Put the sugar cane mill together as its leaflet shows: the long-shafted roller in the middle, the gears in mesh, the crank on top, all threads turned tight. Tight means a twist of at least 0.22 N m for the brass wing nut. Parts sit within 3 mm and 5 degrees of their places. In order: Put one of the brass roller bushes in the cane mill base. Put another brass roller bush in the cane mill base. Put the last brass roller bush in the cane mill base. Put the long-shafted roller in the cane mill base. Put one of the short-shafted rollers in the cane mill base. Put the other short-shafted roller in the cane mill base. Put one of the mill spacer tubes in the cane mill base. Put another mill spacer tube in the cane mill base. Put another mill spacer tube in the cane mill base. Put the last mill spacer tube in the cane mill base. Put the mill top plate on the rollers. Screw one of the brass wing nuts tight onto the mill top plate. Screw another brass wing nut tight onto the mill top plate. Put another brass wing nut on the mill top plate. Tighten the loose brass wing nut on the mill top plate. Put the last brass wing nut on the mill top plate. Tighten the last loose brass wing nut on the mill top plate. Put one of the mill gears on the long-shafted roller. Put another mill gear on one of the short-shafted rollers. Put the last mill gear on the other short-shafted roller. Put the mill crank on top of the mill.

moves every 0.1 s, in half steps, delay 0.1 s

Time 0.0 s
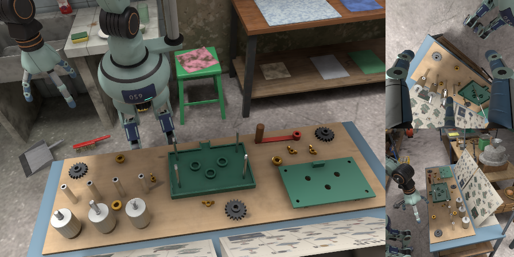C548 R391628409500600501596500527142t500418647i571541647m429541647e418537487

hold
B501502499
B504506497
B508512494
B513519490
B517524488
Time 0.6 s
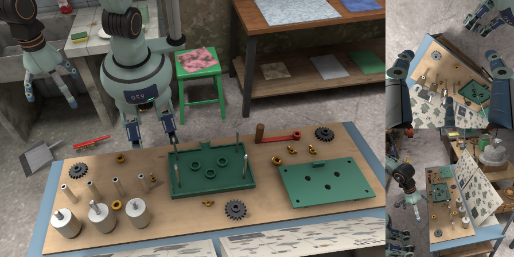C548 R394628408500600501597500525142t500418647i571541647m429541647e423537485

B520528486
B521531484
B523533482
B524535481
B524535482
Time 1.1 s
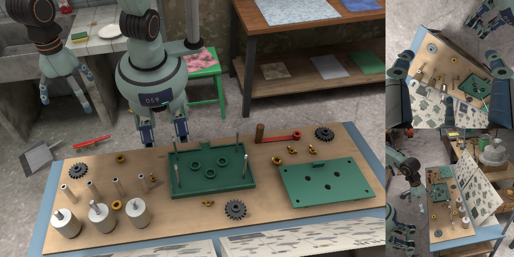C548 R408628403500600501598500519142t500418647i571541647m429541647e441537478

B524534483
B522530484
B519527485
B516523487
B513519490
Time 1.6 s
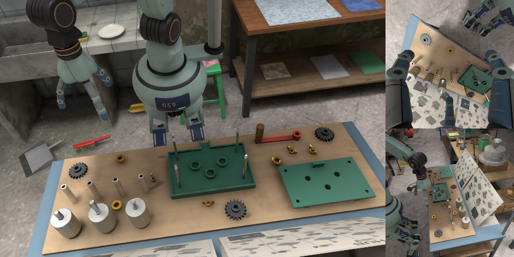C548 R421628397500600501599500513142t500418647i571541647m429541647e458537470

B509513493
B504507497
hold
hold
hold
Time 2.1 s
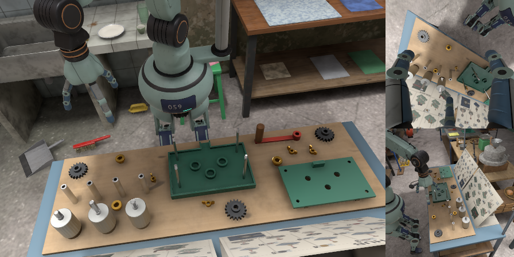C548 R423628396500600501599500512142t500418647i571541647m429541647e462537468

hold
hold
hold
hold
R500514500500508500500
R500532498500516500500t500505500i495497500m505497500
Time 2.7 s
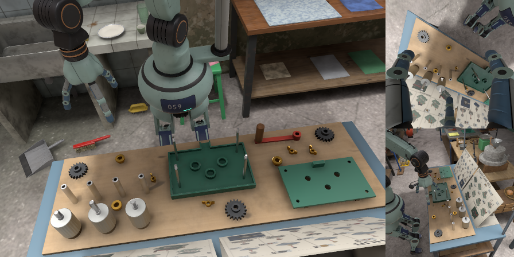C548 R423628395500600501599500511142t500418647i571541647m429541647e462537468

R500558498500530500500t500512500i490494500m510494500
R498582498500542500500i490494500m510494500
R498604498500552500500t500510499i491495499m509495499
R498618496498560500500t500506500i491495500m509495500
R498622496498562500500t500505500i490495500m510495500
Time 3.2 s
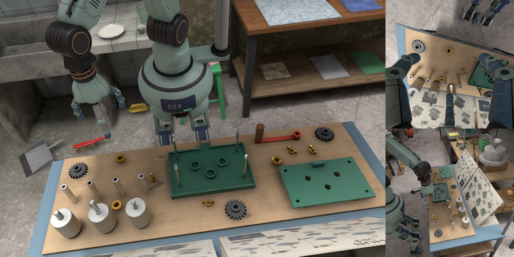C548 R423649395500600501597500474119t500432647i558534647m442534647e457540458

R498624498498562500500t500505500i490494500m510494500
R498612498498554502500t500507500i490494500m510494500
R500596500498546502500t500508500i490494500m510494500
R500566500498530500500t500508500i490494500m510494500
R500542500500516500500t500508500i490494500m510494500
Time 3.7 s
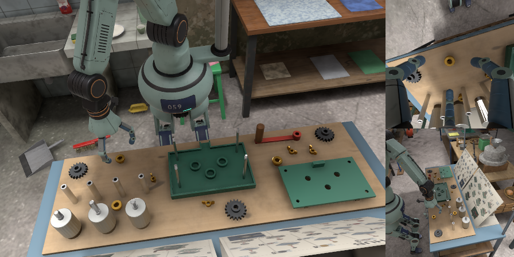C548 R423679394500600500572500431090t500442647i544525647m456525647e450549442

R498518500t500508500i490494500m510494500
R500506500t500509500i489494500m511494500
Rt500510500i489494500m511494500
Rt500512500i494497500m506497500
Rt500512500i495497500m505497500
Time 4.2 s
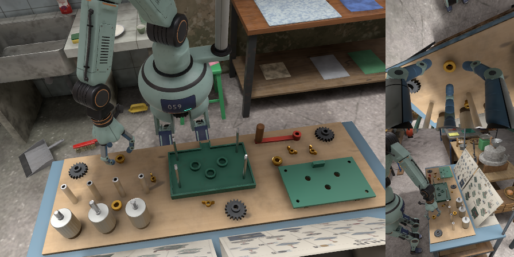C548 R423683394500600500569500428058t500455647i529517647m471517647e449551441

Rt500512500i497498500m503498500
Rt500502499i496498499m504498499
Rt500509497i486492495m514492495
R500502500t500503499i497498499m503498499
R500516500t500511498i490494496m510494496
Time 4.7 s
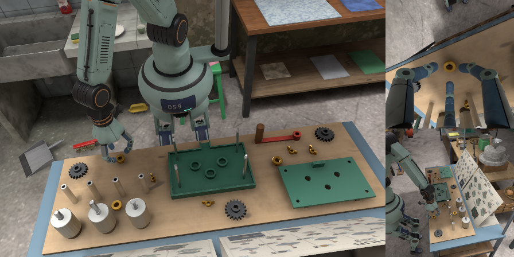C548 R423683394500600500570500428035t500469645i520511645m480511645e449551441

R500530502t500501501i506504502m494504502
R500534502
R500528500t500497502
R500516500t500499501
hold
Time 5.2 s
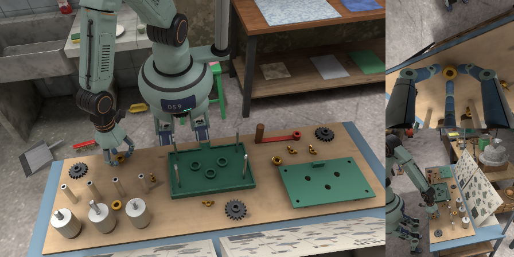C548 R423690395500600500570500428039t500471646i523514646m477514646e447554436

hold
Rt500505500i496497500m504497500
Rt500502500i499499500m501499500
Rt500505498i494496498m506496498
Rt500505500i497498500m503498500
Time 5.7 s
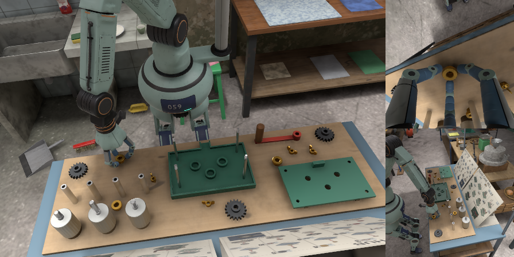C548 R423690395500600500570500428034t500475646i522513646m478513646e447554436

Rt500504501
Rt500502501i502501501m498501501
Rt500502498i496498498m504498498
Rt500507496i490494495m510494495
Rt500510494i485491492m515491492
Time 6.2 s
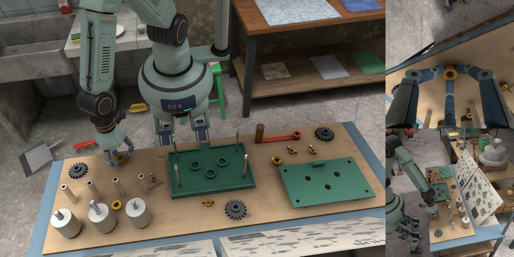C548 R423690395500600500570500428028t500478645i519511645m481511645e447554436

Rt500510496i486492494
Rt500510496m514492494
Rt500506498i492495497m509495497
Rm509496497
R500498500
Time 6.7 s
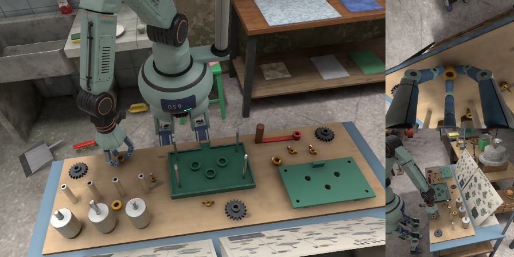C548 R423690395500600500570500428027t500479645i518510645m481510646e447554436

R508484498
R520464497
R542444496
R566430496
R580424495t500505499i493496497m507496497
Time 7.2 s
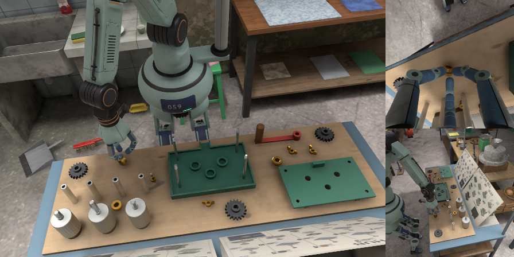C548 R432678394499600500570500428011t500484643i511506642m489507642e454548444

R587420493t500505499i493496497m507496497
R572434494500500498500t500494503i506504504m494503504
R538466496t500498501i501501502m498501502
Rt500494503i507504504m493504504
Rt500503500i498499500m502499500
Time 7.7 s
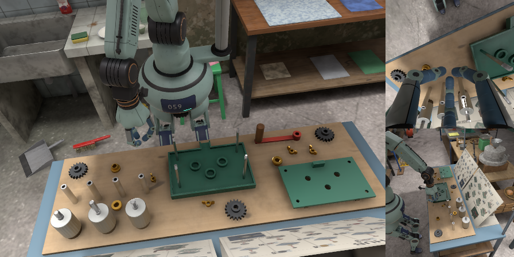C548 R446665392499600500570500428012t500484645i511506644m489507644e462542453

R496502498500500500500t500507497i493496496m508496496
R488508495t500509497i490494495m510494495
R474516491500504500500t500497502i505503503m495503503
R459528484500506500500
R451534481500506500500t500486503i514509504m485509504
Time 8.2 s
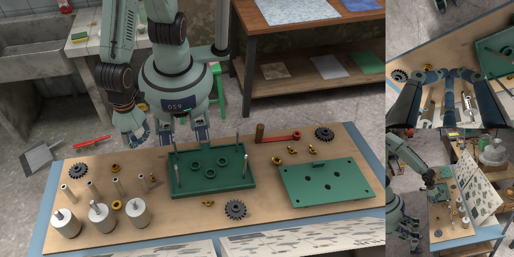C548 R440669390500600500568500427011t500485645i511506645m489506645e459544449

R459528484500504500500
R471518488500504500500
R476516491
R473520488500504500500
R459532484500506500500
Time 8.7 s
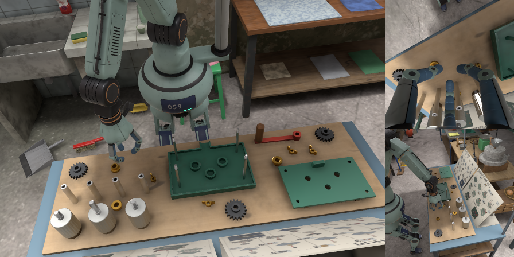C548 R431675387500600500565500424033t500475646i521512646m478513646e454549442

R451538481500506500500
R459532484
R474518491498504502500
R490508495
R498502500500500500500
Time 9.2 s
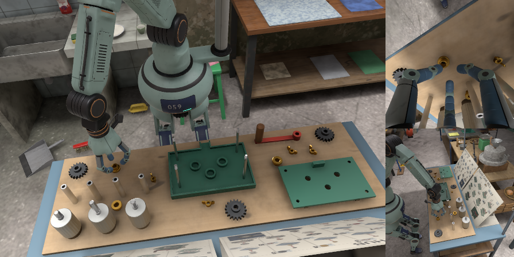C548 R423682383500600500562500421034t500475646i521512646m478513646e449554436

hold
R500500500
hold
hold
R492506508
R483514515
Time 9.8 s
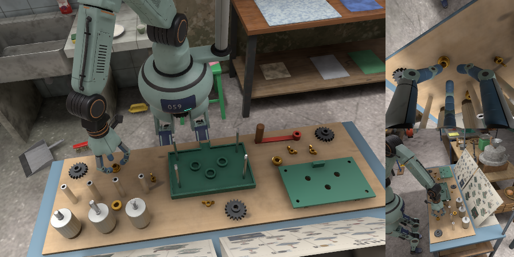C548 R422683384500600500562500422034t500475646i521512646m478513646e448555436

R485522515
R491526510
R496526506
R498522502
R500514500
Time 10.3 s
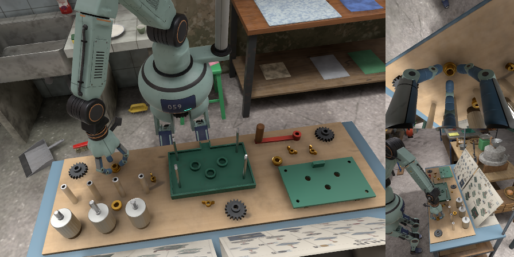C548 R420689386501600500562500422034t500475646i521512646m478513646e445557433

hold
hold
Rt500505500i495497500m505497500
Rt500511500i490494500m510494500
Rt500511500m510494500
Rt500502499i497498499m503498499
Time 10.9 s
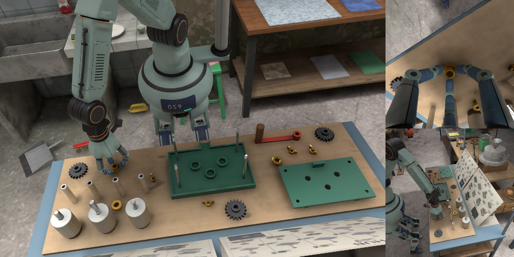C548 R420690386500600500562500422021t500482647i516509647m483509647e445558433

Rt500505497i493496496m507496496
Rt500510494i487492491m513493491
Rt500512494i485491491m515492491
hold
Rm513493493
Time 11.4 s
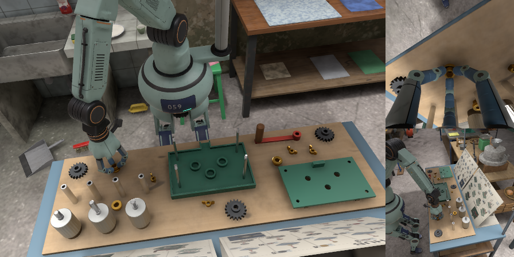C548 R420690386500600500562500422016t500484645i514508646m486508645e445558433

Rt500507497i491495495m508495496
hold
R502498500m509496496
R510484499
R526468495
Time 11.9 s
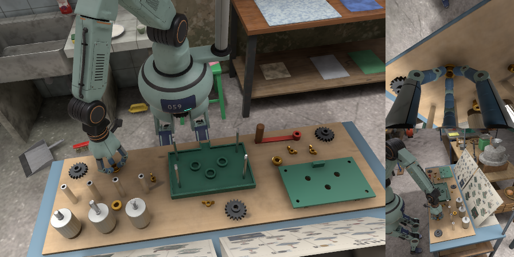C548 R420689386500600500562500422017t500483646i514508645m485508646e446557433

R557452489500502500500
R583446485
R599440484t500508496i490493494m511495494
R605436482t500510495i489492493m513494493
R609436480500502498500t500511495i487491493m514493493
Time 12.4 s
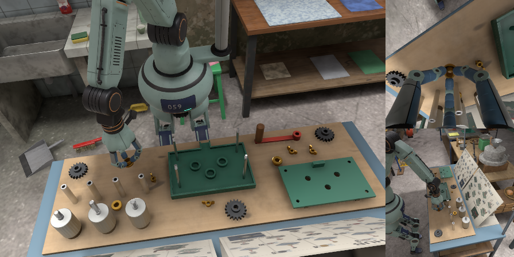C548 R439675383500600500562500421017t500484646i514508645m485508646e459549442

R613438478m514493493
R613446478500502498500
R617454479t500506498i490495495m509495495
R621462477500502498500t500505498m507496496
R601474482t500493504i506505504m494504504
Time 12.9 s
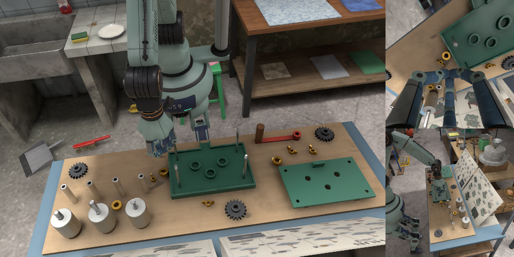C548 R471660377499600500560500420000t500491643i506502642m494503642e470545447

R551490491t500498501i499501501m500500501
Rt500494503i505504504m494504504
Rt500502499i497499499m502499499
R500500500500500500500t500507497i492495495m508496496
R500498500500498500500t500499501i501500501m498501501
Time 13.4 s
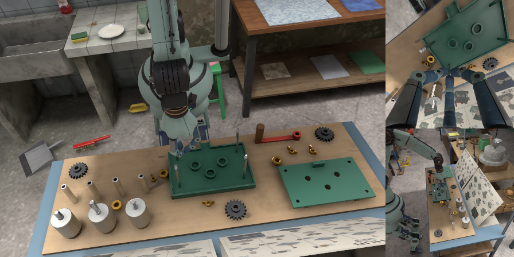C548 R480658375500600500560500420005t500488645i508505644m491505644e472545447

R490492501504488494500t500501500i497498499m502499499
R476492503509474486500t500495503i505503503m495503503
R458502504517456479500t500501500i498499500m502499500
R448516503521446475500i498499499m503499499
R452534501521450479500t500496500i504502500m497502500
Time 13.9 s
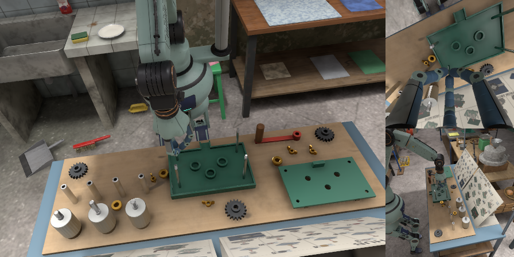C548 R474657376510599510578498437004t500488646i508504645m491505645e467549441

R466544502517462487500t500485501i515509502m486509502
R482534503510478493500t500480501i520512502m480512502
R490524503506488496500i517510502
R488530501506486496500
R484546501510482495500
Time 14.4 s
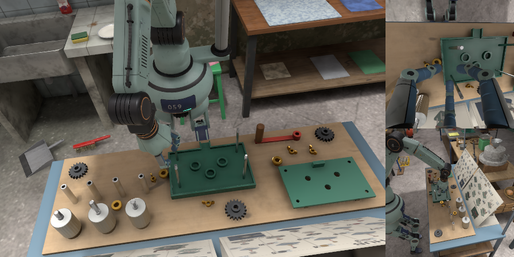C548 R467666377516595526591496459043t500470646i525514647m475515646e464556431

R480562501512478495500
R480566499512478495500
R486550501508484496500
R492530502504492500500
R498514500
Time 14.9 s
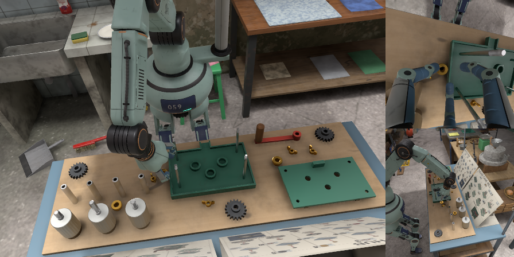C548 R463680378515591538597494475047t500469646i528516647m472516646e461567420

R500504500500500500500
hold
hold
hold
R494510502
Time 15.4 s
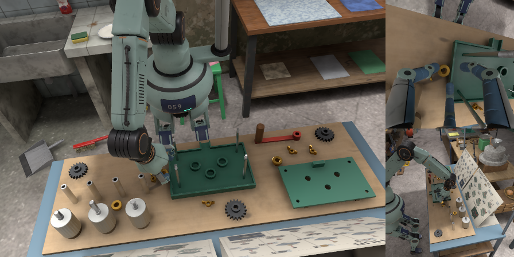C548 R463681378515591538597495475047t500469646i528516647m472516646e461567420

R490522501
R492526502
R498524500
R498518504
R495510510
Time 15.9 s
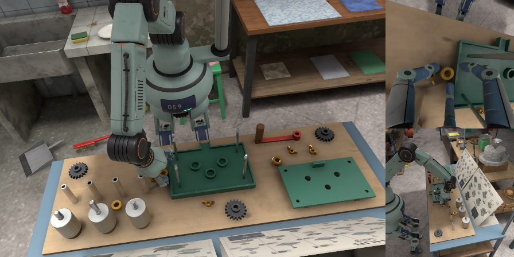C548 R461687378515591538597495475048t500469646i528516647m472516646e460570418

R493504514
R493500514
R495500516
R493500516
R493500516
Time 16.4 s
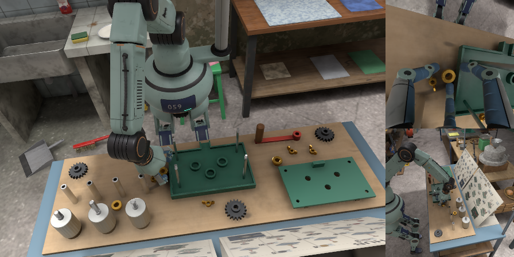C548 R460688382515591538597494475048t500469646i528516647m472516646e459568419

R493500514
R493500516
R493500516
R493500516
R493500516
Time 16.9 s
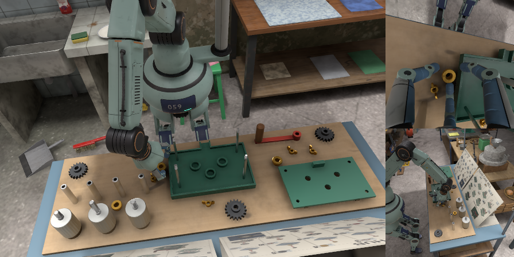C548 R458688386515591538597494475048t500469646i528516647m472516646e459566421

R493500514
R495500514
hold
R498496502
R498484500
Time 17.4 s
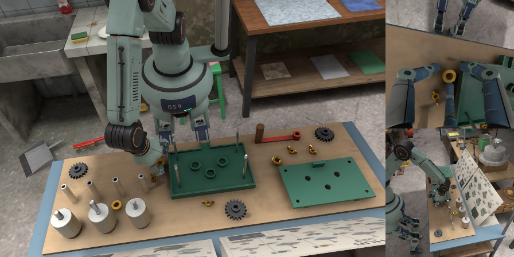C548 R457688389515591538597494475048t500469646i528516647m472516646e458565422

R500472500
R500474500498498502500
R502482500494494502500
R504486500480478505500
R506488500465462510500t500503501i497499500m503498501
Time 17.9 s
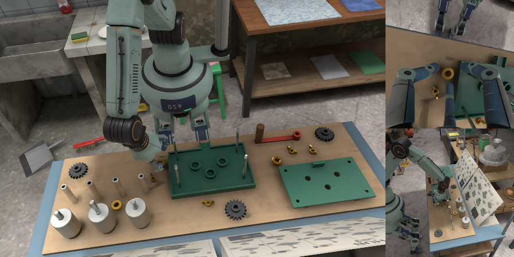C548 R456682389512593534598495480048t500469646i528516647m472516646e460559428

R506490502459456510500t500503499i495497498m504498499
R506496502460458506500t500503500i497499500m503498500
R504504500468468502500t500504499i494496498m505497498
R500510500478480501500t500499501i501501501m499500501
R500508500488490499500t500503500i496497499m504497499
